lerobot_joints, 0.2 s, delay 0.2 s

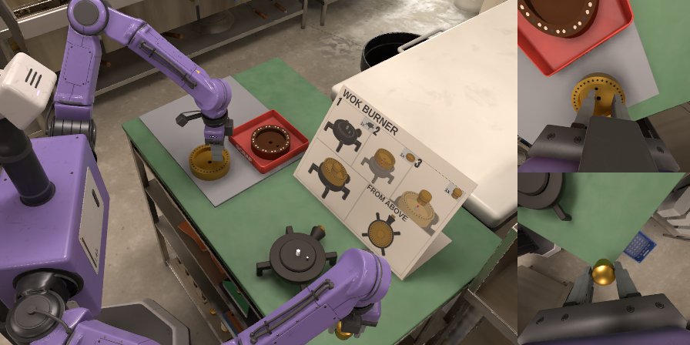R joints 89 32 121 57 -46 -151 -170, 630 -300 150, 1 0 -100, 95 -30 0, 39. L joints 165 33 10 121 -25 -66 36, 426 274 76, 1 0 -100, -20 -98 0, 32. Torso joints 686. Base. Camera 408 -650 1056, 9 64 -76, 99 -14 0
{"right_j1.pos": 88.6, "right_j2.pos": 32.3, "right_j3.pos": 120.9, "right_j4.pos": 56.6, "right_j5.pos": -46.5, "right_j6.pos": -150.6, "right_j7.pos": -170.0, "right_grip.pos": 41, "left_j1.pos": 165.2, "left_j2.pos": 33.3, "left_j3.pos": 10.3, "left_j4.pos": 121.1, "left_j5.pos": -25.2, "left_j6.pos": -65.8, "left_j7.pos": 35.9, "left_grip.pos": 34, "t1.pos": 686.0, "forward.pos": 0.0, "left.pos": 0.0, "turn_left.pos": 0.0}

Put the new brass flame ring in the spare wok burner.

{"right_j1.pos": 88.7, "right_j2.pos": 32.3, "right_j3.pos": 120.9, "right_j4.pos": 56.7, "right_j5.pos": -46.4, "right_j6.pos": -150.7, "right_j7.pos": -169.9, "right_grip.pos": 0, "left_j1.pos": 168.2, "left_j2.pos": 32.2, "left_j3.pos": 12.2, "left_j4.pos": 131.8, "left_j5.pos": -28.9, "left_j6.pos": -60.1, "left_j7.pos": 35.6, "left_grip.pos": 34, "t1.pos": 686.0, "forward.pos": 0.0, "left.pos": 0.0, "turn_left.pos": 0.0}
